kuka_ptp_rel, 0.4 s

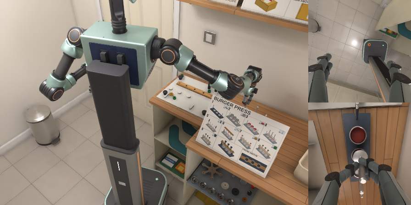R joints -7 63 73 66 -73 4, 381 -639 130, 5 -2 -100, 94 -34 6, 0, tips 0 -9 146, 12 5 146, -12 10 147. L joints -39 26 138 20 -96 109, 215 282 127, 0 0 -100, 0 -100 0, 126, tips 0 75 145, 12 -74 147, -12 -74 147. Torso joints 931. Base. Camera -922 -513 1203, 70 26 -66, 32 -95 -3

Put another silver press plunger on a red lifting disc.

R: PTP_REL {A1 2.59, A2 -2.56, A3 -1.51, A4 -3.94, A5 -2.57, A6 -1.18}
